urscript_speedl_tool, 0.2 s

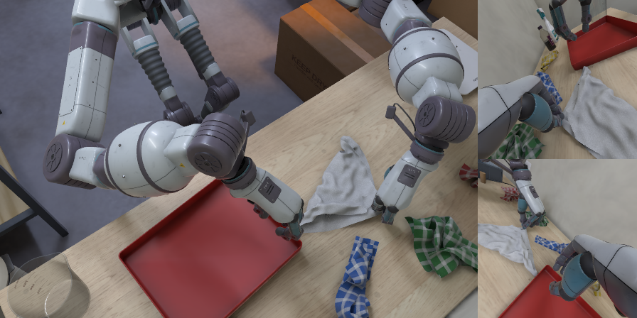R 73 811 325, 1 100 0, 84 0 -54, 27, tips 22 34 153, 30 81 154, 6 82 154. L 328 890 385, 0 100 0, 50 0 87, 0, tips 19 -50 154, 30 -58 154, 4 -59 154. Base. Camera 1790, 0 87 50, 100 0 0

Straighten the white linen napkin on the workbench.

speedl(in_tool([0.000, 0.000, 0.000, 0.00, 0.00, 0.00]), a=5) # right
rq_move(197) # right
set_thumb([0.000, 0.000, 0.000]) # right
set_index([0.000, 0.000, 0.000]) # right
set_middle([0.000, 0.000, 0.000]) # right
speedl(in_tool([0.041, 0.008, -0.078, 0.00, 0.00, 0.00]), a=5) # left
rq_move(255) # left
set_thumb([0.000, 0.000, 0.000]) # left
set_index([0.000, 0.000, 0.000]) # left
set_middle([0.000, 0.000, 0.000]) # left
set_base([0.000, 0.000, 0.00])
